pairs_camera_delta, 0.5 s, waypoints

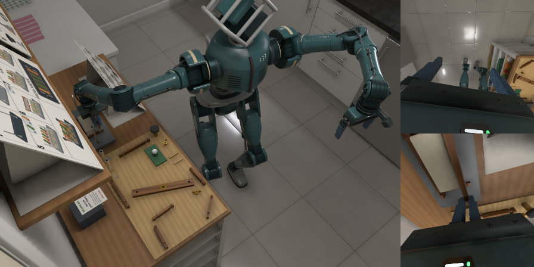R -478 -47 1636, 9 69 72, 83 -46 33, 9. L 547 -12 1263, -1 59 81, -93 30 -22, 110. Base. Camera 1403, 1 -59 -81

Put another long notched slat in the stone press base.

R: position x=+0 y=+12 z=+16 grip=-9 | L: position x=+0 y=+0 z=+0 | base forward=+0 left=+0 turn_left=+0.0
